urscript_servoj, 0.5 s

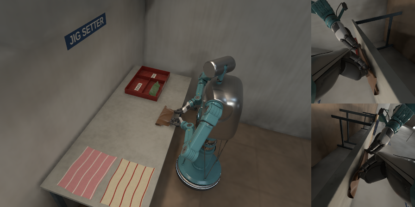R joints 39 50 -99 132 -47 -51 20, 347 -75 31, 86 1 -50, 5 99 9, 0, tips 17 47 121, 21 59 126, 4 56 124. L joints 29 51 -87 132 -45 -46 14, 350 80 31, 86 0 -51, -6 99 -9, 0, tips 15 -45 122, 22 -56 125, 4 -53 124. Torso joints 295. Base. Camera 184 1285 1292, 19 -73 -66, -95 -31 6
servoj([0.6807, 0.8660, -1.7225, 2.3000, -0.8192, -0.8863, 0.3449]) # right
rq_move(255) # right
set_thumb([0.017, 0.047, 0.121]) # right
set_index([0.021, 0.059, 0.126]) # right
set_middle([0.004, 0.056, 0.124]) # right
servoj([0.5028, 0.8831, -1.5158, 2.3010, -0.7808, -0.7976, 0.2371]) # left
rq_move(255) # left
set_thumb([0.015, -0.045, 0.122]) # left
set_index([0.022, -0.056, 0.125]) # left
set_middle([0.004, -0.053, 0.124]) # left
set_torso([0.295])
set_base([0.000, 0.000, 0.0000])

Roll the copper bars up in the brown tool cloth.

servoj([0.6678, 0.8732, -1.7207, 2.2815, -0.8456, -0.8710, 0.3677]) # right
rq_move(216) # right
set_thumb([0.015, 0.030, 0.125]) # right
set_index([0.021, 0.062, 0.126]) # right
set_middle([0.004, 0.063, 0.125]) # right
servoj([0.4871, 0.8852, -1.5134, 2.2841, -0.8088, -0.7852, 0.2573]) # left
rq_move(220) # left
set_thumb([0.015, -0.031, 0.125]) # left
set_index([0.021, -0.062, 0.125]) # left
set_middle([0.004, -0.062, 0.126]) # left
